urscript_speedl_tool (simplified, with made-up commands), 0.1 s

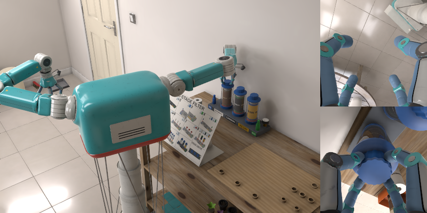R 382 1037 1986, 0 100 0, -91 0 -42, 42, tips 0 -27 123, 29 0 123, 0 28 123, -26 0 122. L -627 913 1650, 0 100 0, 96 0 29, 80, tips 0 46 123, 47 0 123, 0 -47 123, -46 0 123. Base. Camera 1259, -2 52 86, 100 5 0

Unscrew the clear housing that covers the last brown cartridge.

right: speedl(in_tool([0.003, 0.000, -0.001, 0.01, 0.01, -0.13]), a=5)
right: rq_move(197)
right: set_thumb([0.000, -0.067, 0.021])
right: set_index([0.091, 0.000, 0.031])
right: set_middle([0.000, 0.090, 0.030])
right: set_ring([-0.081, 0.000, 0.026])
left: speedl(in_tool([0.000, 0.000, 0.000, 0.00, 0.00, 0.00]), a=5)
left: rq_move(94)
left: set_thumb([0.000, 0.000, 0.000])
left: set_index([0.000, 0.000, 0.000])
left: set_middle([0.000, 0.000, 0.000])
left: set_ring([0.000, 0.000, 0.000])
set_base([0.000, 0.000, 0.00])
